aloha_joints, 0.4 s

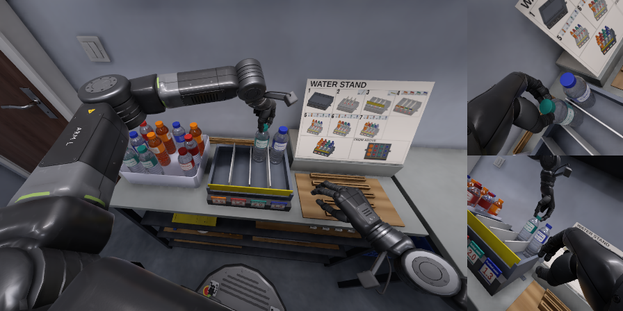R joints 54 76 -87 136 -54 -22 116, 387 -133 151, 51 48 -71, 52 48 70, 16, tips 15 31 124, 24 62 126, 6 62 126, -10 40 66, -21 39 60. L joints 99 31 -90 94 67 -69 53, 567 76 229, -1 0 -100, -97 25 1, 22, tips 14 -28 124, 24 -64 125, 5 -65 126, -10 -43 56, -22 -42 51. Torso joints 277. Base. Head 19 45. Camera 95 25 586, 63 23 -74, 32 -95 -2
[1.731, 0.545, -1.566, 1.639, 1.169, -1.213, 0.924, 0.23, 0.014, -0.028, 0.124, 0.024, -0.064, 0.125, 0.005, -0.065, 0.126, -0.010, -0.043, 0.056, -0.022, -0.042, 0.051, 0.944, 1.334, -1.524, 2.366, -0.937, -0.390, 2.030, 0.16, 0.015, 0.031, 0.124, 0.024, 0.062, 0.126, 0.006, 0.062, 0.126, -0.010, 0.040, 0.066, -0.021, 0.039, 0.060, 0.277, 0.000, 0.000, 0.000, 0.326, 0.783]

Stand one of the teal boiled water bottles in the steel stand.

[1.720, 0.555, -1.566, 1.654, 1.158, -1.203, 0.931, 0.09, 0.014, -0.032, 0.123, 0.024, -0.063, 0.125, 0.005, -0.064, 0.125, -0.010, -0.043, 0.056, -0.021, -0.041, 0.051, 0.944, 1.334, -1.524, 2.365, -0.937, -0.390, 2.030, 0.16, 0.015, 0.031, 0.124, 0.024, 0.062, 0.126, 0.006, 0.062, 0.126, -0.010, 0.040, 0.066, -0.021, 0.040, 0.060, 0.277, 0.000, 0.000, 0.000, 0.325, 0.782]
